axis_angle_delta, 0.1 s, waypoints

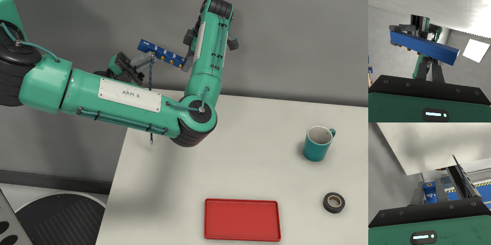R 575 -178 268, -34 22 -91, -69 -72 8, 25. L 481 -125 309, 61 -53 59, -38 45 81, 12. Camera -45 -996 1214, 38 52 -77, 79 -61 -1

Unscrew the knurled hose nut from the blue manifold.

right position: -0.1 0.1 0.1; rotation: 0.55 0.77 -0.32 0.9; gripper: 0.0
left position: 0.2 -0.3 -0.1; rotation: -0.70 -0.71 0.07 20.3; gripper: 0.0
